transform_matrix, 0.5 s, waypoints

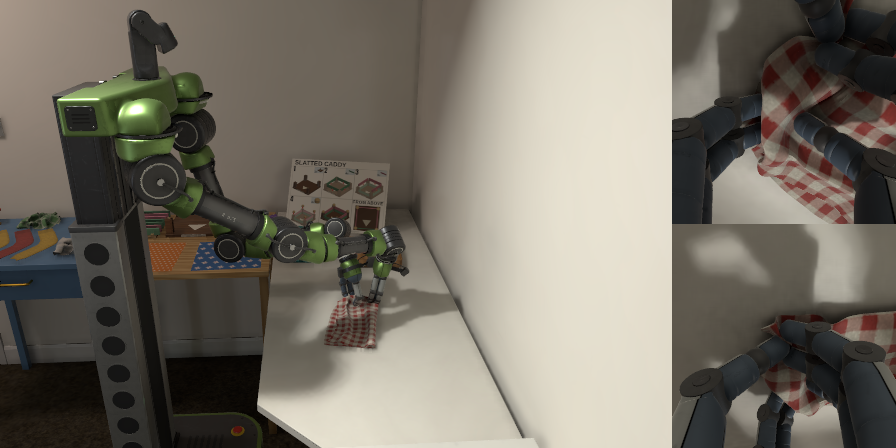R 626 109 21, -21 -3 -98, -15 -99 7, 0, tips 0 -5 143, 12 6 146, -12 5 146. L 558 106 17, 8 10 -99, 39 -92 -6, 18, tips 0 16 143, 12 -20 147, -12 -18 146. Base. Camera 427 -1431 914, 5 92 -38, 100 -5 0
right matrix: 0.967 -0.148 -0.209 0.626 -0.158 -0.987 -0.033 0.109 -0.201 0.065 -0.977 0.021; gripper: 0.000; thumb: 0.000 -0.005 0.143; index: 0.012 0.006 0.146; middle: -0.012 0.005 0.146
left matrix: 0.918 0.389 0.080 0.558 0.381 -0.919 0.101 0.106 0.113 -0.062 -0.992 0.017; gripper: 0.018; thumb: 0.000 0.016 0.143; index: 0.012 -0.020 0.147; middle: -0.012 -0.018 0.146
base: 0.000 0.000 0.000

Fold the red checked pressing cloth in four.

right matrix: 0.967 -0.148 -0.210 0.626 -0.158 -0.987 -0.034 0.109 -0.202 0.066 -0.977 0.020; thumb: 0.000 0.004 0.139; index: 0.012 -0.002 0.142; middle: -0.012 -0.004 0.142
left matrix: 0.916 0.396 0.071 0.558 0.387 -0.915 0.114 0.105 0.110 -0.077 -0.991 0.011; gripper: 0.000; thumb: 0.000 0.001 0.138; index: 0.012 -0.005 0.142; middle: -0.012 -0.004 0.141
